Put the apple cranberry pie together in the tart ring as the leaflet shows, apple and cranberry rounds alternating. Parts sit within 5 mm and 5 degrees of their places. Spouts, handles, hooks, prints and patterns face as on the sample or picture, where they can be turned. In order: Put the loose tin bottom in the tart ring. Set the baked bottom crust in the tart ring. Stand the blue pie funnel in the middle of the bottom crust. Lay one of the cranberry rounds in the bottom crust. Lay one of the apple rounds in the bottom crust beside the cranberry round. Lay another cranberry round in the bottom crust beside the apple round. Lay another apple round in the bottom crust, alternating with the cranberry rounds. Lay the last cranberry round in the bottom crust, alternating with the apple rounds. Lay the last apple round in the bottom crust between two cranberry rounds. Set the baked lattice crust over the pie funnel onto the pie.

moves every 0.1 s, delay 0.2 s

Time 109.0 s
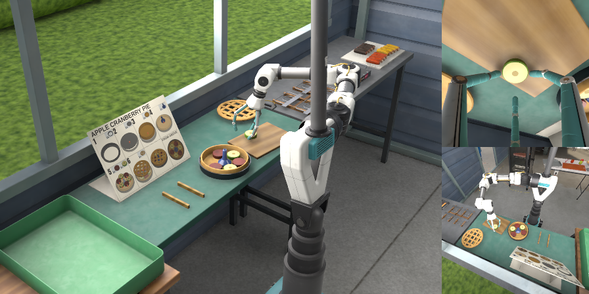C531 R524827816474596504440487421075t500456699i538522699m462522699e630748798

Rt500501500i499499500m501500500
Rt500505499i493496499m507496499
Rt500506499i492495499m507496499
hold
Rt500506500i494495499m505497500
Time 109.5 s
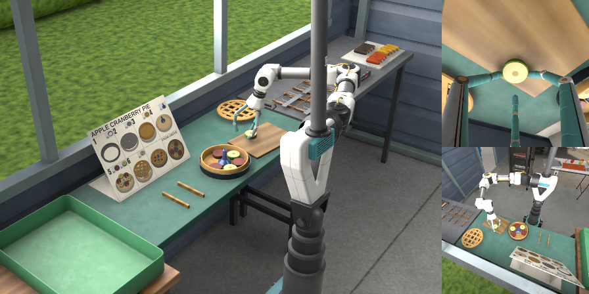C531 R524827816474596504440487421064t500461699i533519699m467519699e631748798

Rt500506500i494493499m503498500
hold
hold
hold
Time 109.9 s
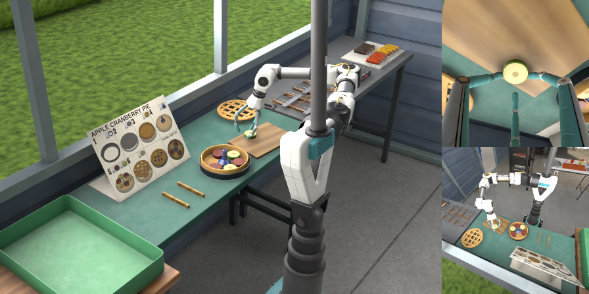C531 R524827816474596504440487421056t500463699i530520699m474514698e631748798

R500492499
R500483499
R499467499i495492499
R498454496
R491447487
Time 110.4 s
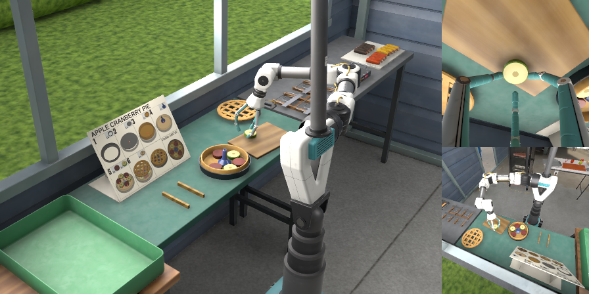C531 R524824816474596504440487421056t500463699i530520699m475514698e631747798

R481450476
R470465464
R462480455500500499500e463489509
R457492449e458490509
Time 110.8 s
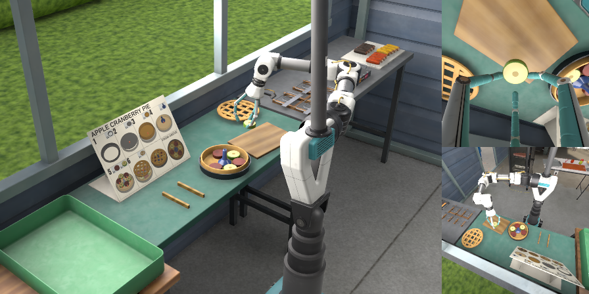C531 R520808812473596504440487421056t500463699i531519700m475514698e626744799

R456497447e455491508
R455499446e451491506
R456499446
R455499447
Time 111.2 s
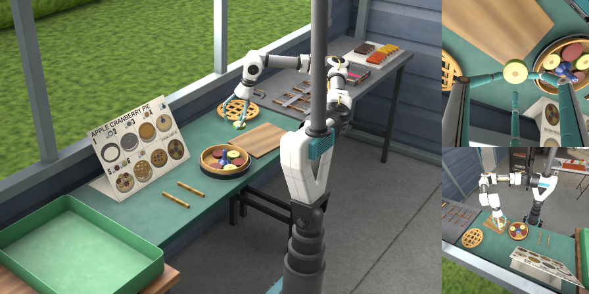C531 R507806796474597505439488421056t500463699i531519700m475514698e611740802

R456499447
R456500447
R456501448e445494494
R461510452
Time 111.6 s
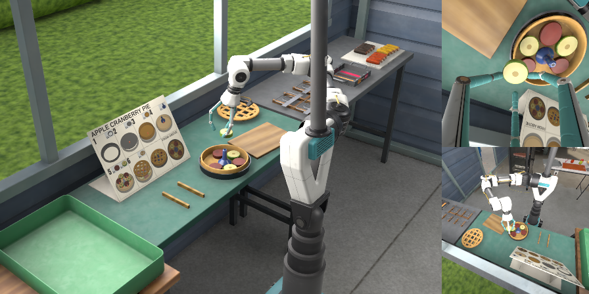C531 R492806779475597505439488421056t500463699i531519700m475514698e592738802

R467520460
R479525473
R489523485t500506499i495492499
R496514494
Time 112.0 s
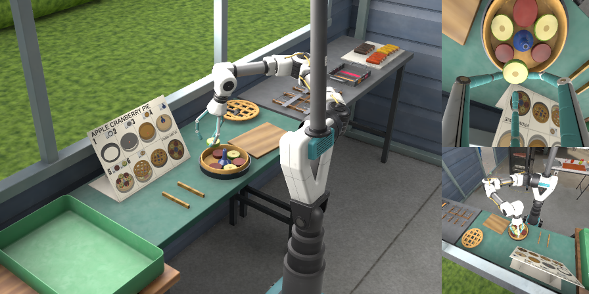C531 R479810764475597505439488421056t500463699i531519700m475514698e576738799

hold
hold
hold
hold
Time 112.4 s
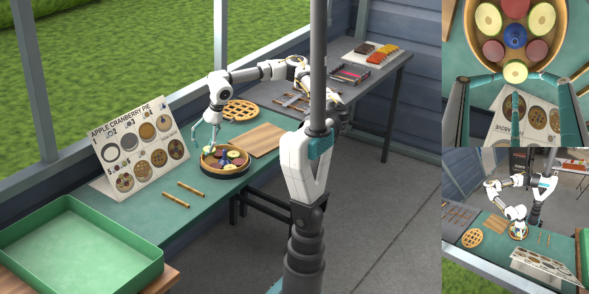C531 R477815762474597504440487421056t500463699i532519700m475514698e575739799

R502506498
R502514498
R502525498
R502530499499499500500
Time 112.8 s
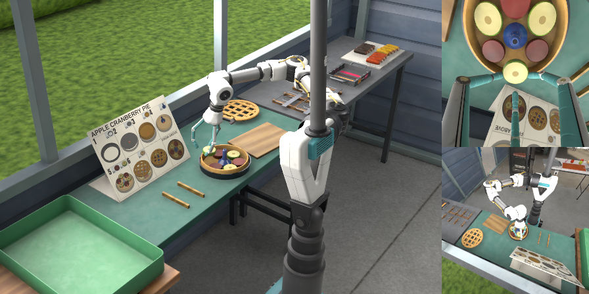C531 R478817762474597504440487421056t500463699i532519700m475514698e575740799

R501528499
R501521499
R500511499500500500500
Rt500504499i496494499
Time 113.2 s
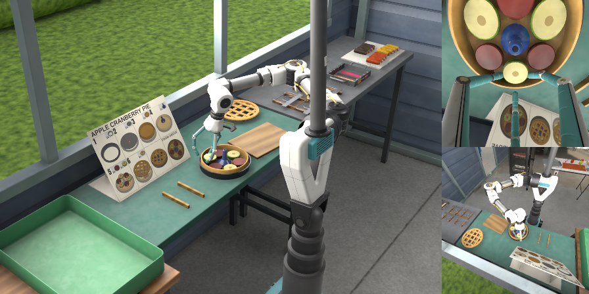C531 R478826762474597503440487421056t500463699i532519700m475514698e575745799

Rt500501500i499498500
Rt500499500i501500500
Rt500499500i501501500m499501500
Rt500498500i502501500m498501500
Rt500497500i502501500m497502500
Rt500495500i504501500m494504500
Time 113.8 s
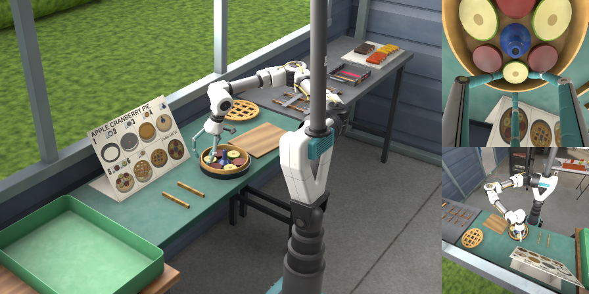C531 R478828762475597503440487421060t500461699i533521700m473515698e575746799

Rt500497500i503501500m492505501
Rt500499500i502500500m493504501
Rt500501500
hold
Rm499501500
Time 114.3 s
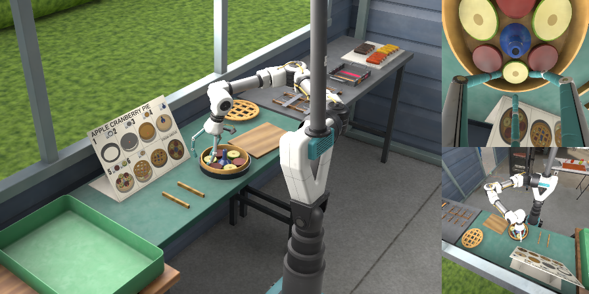C531 R478828762475597503440487421070t500457699i536521700m465520699e575746799

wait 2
R500492498e501494500
R500483498
R500466499
R502453502501499500500t500497500i502501499m497502500
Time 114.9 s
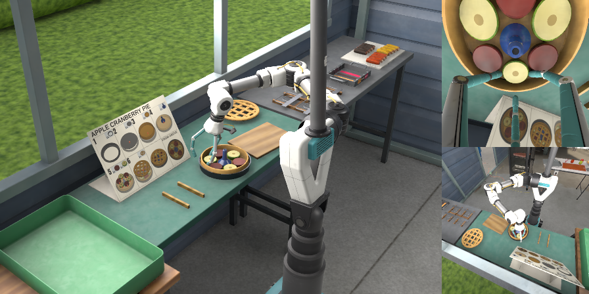C531 R478826762474597503440487421071t500458699i536521700m464521699e575744799

R507447514501494499500t500492500i507504499m492504500
R513452527502488498500t500487500i512507499m488507500
R519467541502482497500t500484500i515509500m485508500
R523482550502479496500t500483500i515509500m485509500
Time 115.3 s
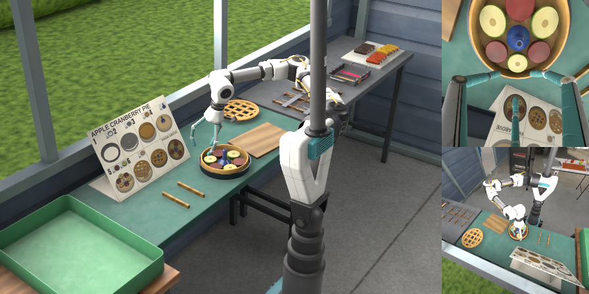C531 R480811765475597503444488418086t500450699i543525699m457525699e579738800

R525493555503477496500t500483500i515509500m485509500
R526498556503476496500t500483500i515509500m485509500e531504504
R525498556503476496500t500483500i515509500m485509500
R525498556503476496500t500483500i515509500m485509500
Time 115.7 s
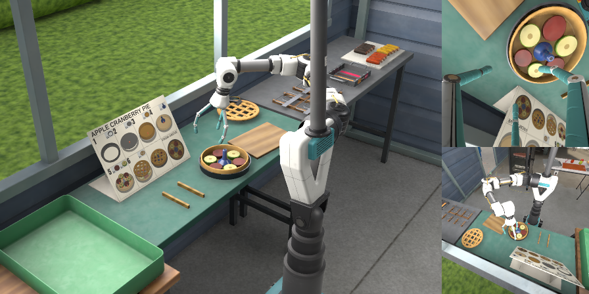C531 R488806783479598500466492406131t500428700i562536699m438536700e590739802

R525498556503476496500
R525499556503476497500
R526498555503476497500i501500500
R526498555503476497500
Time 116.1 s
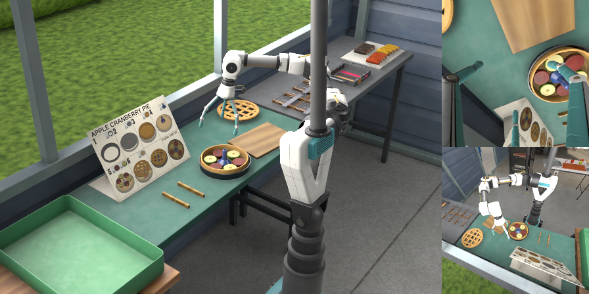C531 R496806802483599497493496400166t500411699i577545699m423545699e597740802

R525498555504476496500
R525498556504476496500
R525498555504476496500
R526498555503476496500
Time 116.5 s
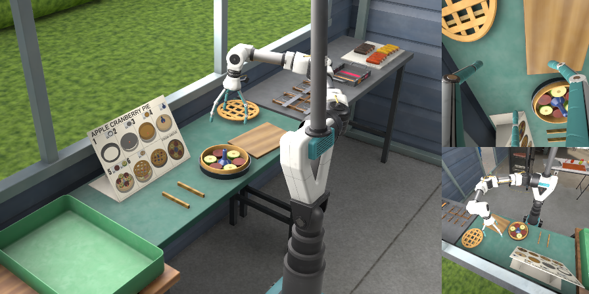C531 R504806821488599496520499402166t500411699i577545699m423545699e600741802

R525498555503476496500
R525498555504476496500
R525498555504476496500
R526498555504476497500
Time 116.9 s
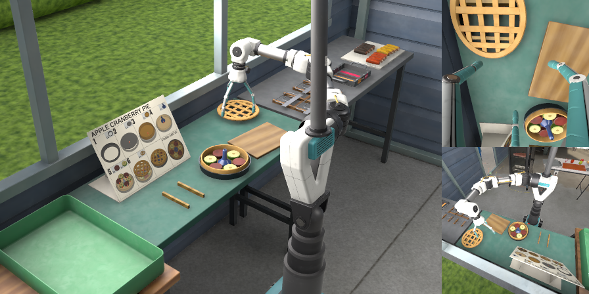C531 R513806840493600496546500411166t500411699i577545699m423545699e598741802

R526499555503476497500
R525503553503477496500
R521516546503480497500
R517528536503484497500
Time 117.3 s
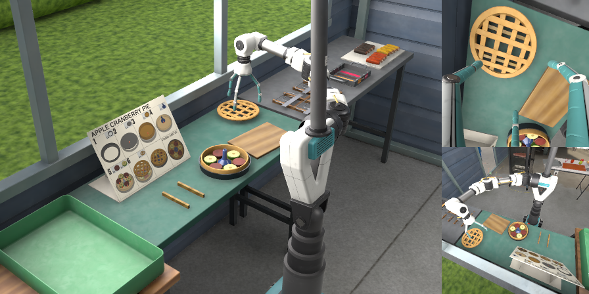C531 R521806859497600498568500427166t500411699i577545699m423545699e592741802

R512532522503489498500
R506527510
R502516502
R501507498
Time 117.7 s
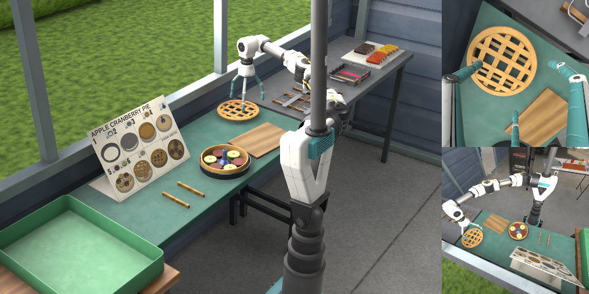C531 R526816869500600500578500438166t500411700i577545699m423545699e586744802

hold
hold
hold
hold
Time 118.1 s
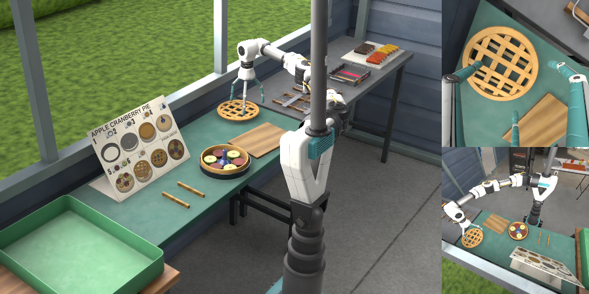C531 R526818869500600501578500438166t500411700i577545699m423545699e587745802

hold
hold
R500497497
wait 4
R501506498
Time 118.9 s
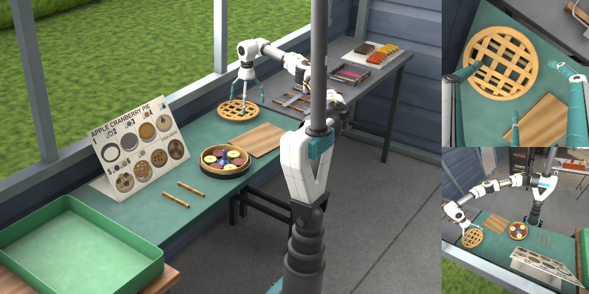C531 R526818869500600501578500438166t500411699i577545699m423545699e587745802

R501514499
R501525499
R500531499500501501500
R500529499
R500521498
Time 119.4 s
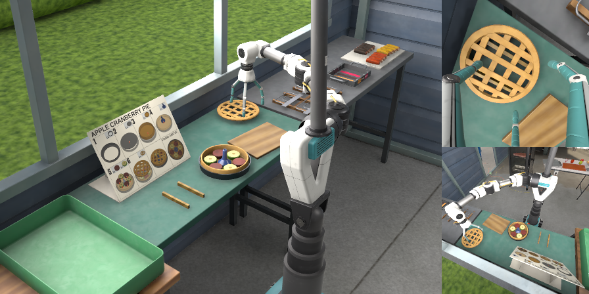C531 R526823869500600500578500438166t500411700i577545699m423545699e587749802

R501511498500500500500
hold
R501500498
Rt500503500i497498500m502498500
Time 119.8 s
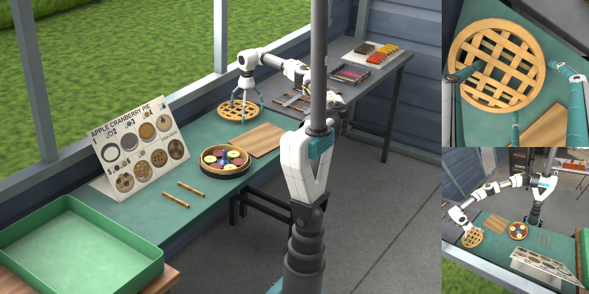C531 R526831869500600500578500437166t500411700i577545699m423545699e586751802

Rt500508500i492496500m507495500
Rt500512500i489494500m510494500
Rt500501500i498499500m502499500
Rt500505501i493496502m507496502
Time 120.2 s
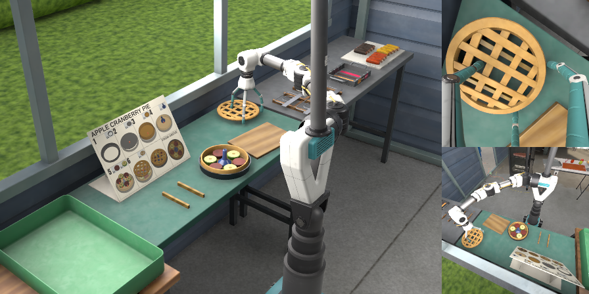C531 R526831869500600500578500437154t500417700i572541699m428542700e586752802

Rt500510502i486492503m514491503
Rt500518502i479488503m521488503
Ri481488502
Rm518489502
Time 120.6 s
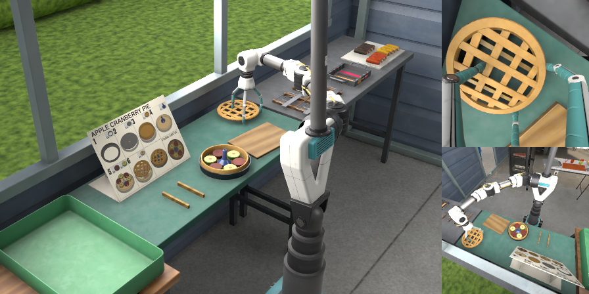C531 R526831869500600500578500437143t500421700i566540700m433540700e586752802

Rm518488502
hold
Rm517488502
hold
R501495498
R501489497
R501476497
R500460497
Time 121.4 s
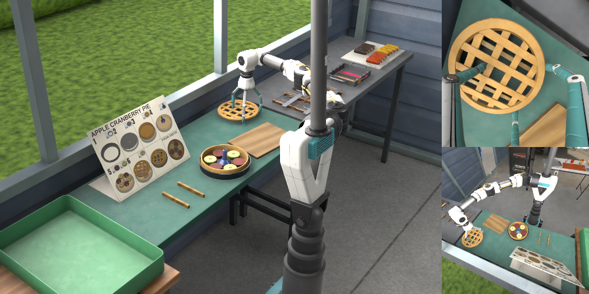C531 R526830869500600500578500437140t500422700i565538700m434538700e586751802

R499450490
R497446476e515475501
R495456459e527479502
R492472443e535486501
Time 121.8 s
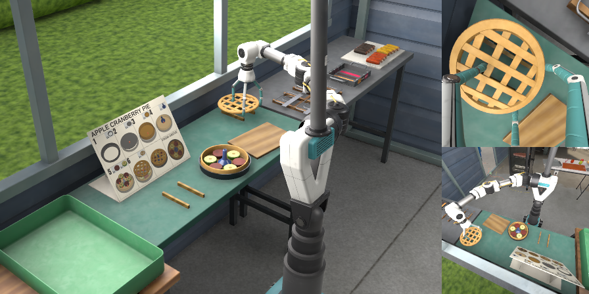C531 R526817867500600500578500437139t500423700i565538701m434538701e589745802

R491488432
R489496427m517491502
R489497425
R489498425
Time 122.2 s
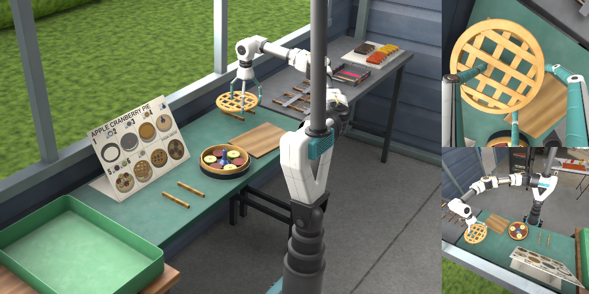C531 R523810848500600501578501437139t500424700i565538701m434538701e601741803

R489499425
R489499425
R489499425
R489499426e498498500
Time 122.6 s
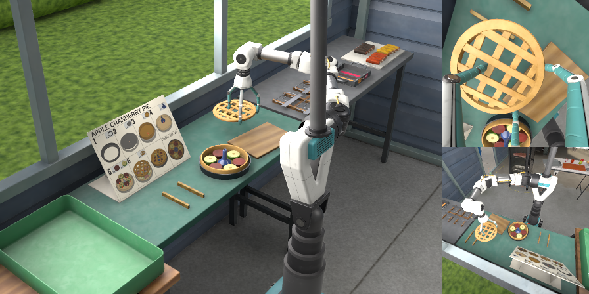C531 R519810823500600501578501437138t500424700i565537701m435538701e606741802

R489499426499499500500
R489498426
R489499426
R489499426
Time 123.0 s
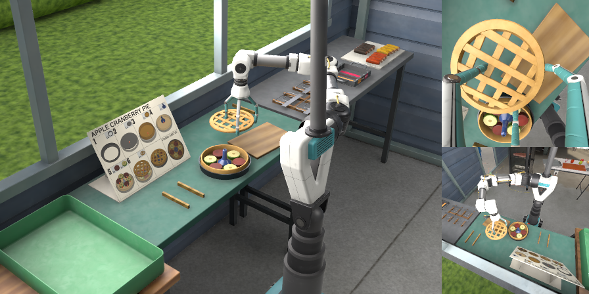C531 R516810799500600501578501438138t500424700i565537701m435538701e604740802

R489499426i483491501
R490498426e473494499
R490498427
R490499430
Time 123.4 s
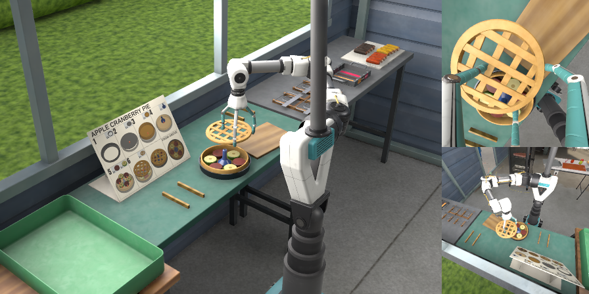C531 R512810775500600501578500438138t500424700i564537700m435538701e596739802

R491501439
R493503454
R496503471
R499501485
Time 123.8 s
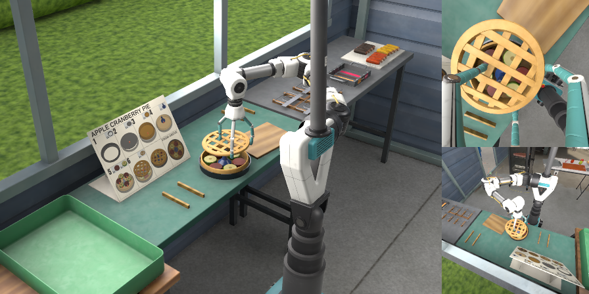C531 R509811755500600501578500438138t500424700i564537700m435538701e584737801

hold
hold
hold
hold
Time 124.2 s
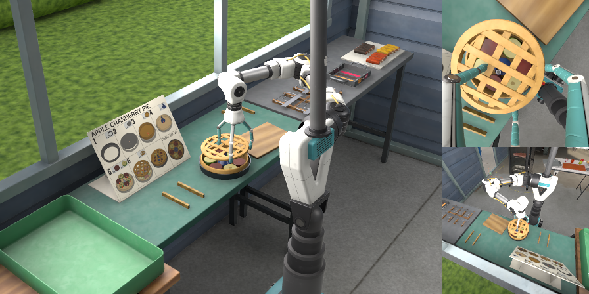C531 R509811751500600500578500438138t500424700i564537700m435538701e582738800

hold
R500499499
R500500500
hold
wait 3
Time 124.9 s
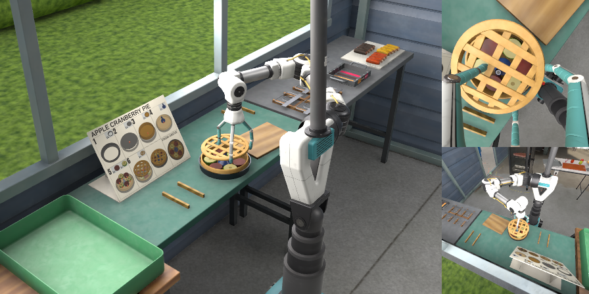C531 R509812751500600500578500438138t500424700i564537700m435538701e582738801

R499505499
R499513499
R499524499501500501500
R499529499
R500527499i484492502m517492502
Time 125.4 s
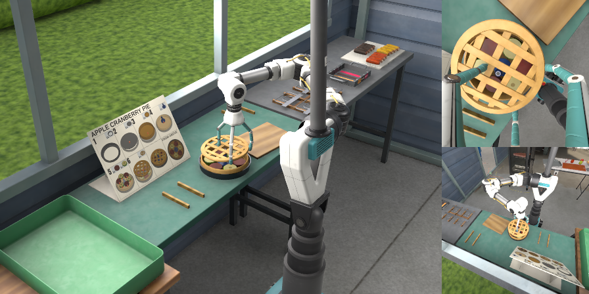C531 R509815752500600500578500438138t500424700i564537700m435538701e582740801

R501520498
R500511498
Rt500508501i487493502m513493502
Rt500502501i496497501m504497501
